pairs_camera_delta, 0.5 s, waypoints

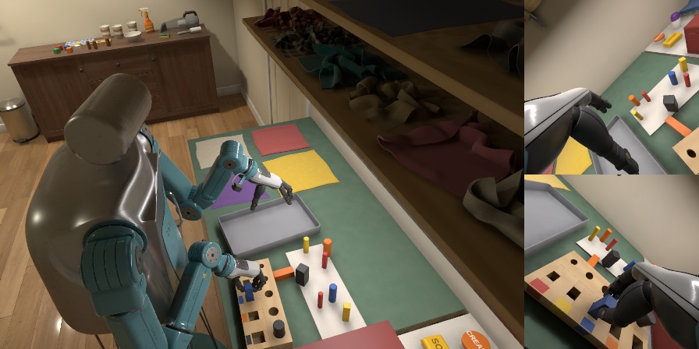R -39 337 1121, 6 79 60, 98 -17 13, 18, tips 15 28 124, 22 60 126, 4 62 125. L 28 93 1185, 6 80 60, -98 17 -13, 96, tips 15 12 123, 21 -106 124, 4 -106 125. Base. Camera 1033, -6 -80 -60

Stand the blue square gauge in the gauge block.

R: position x=+1 y=+15 z=+11 rotation rx=-0.1 ry=-0.1 rz=+0.0 grip=-15 thumb thumb_x=+3 thumb_y=+12 thumb_z=-3 index index_x=-1 index_y=-9 index_z=-2 middle middle_x=+0 middle_y=-3 middle_z=-1
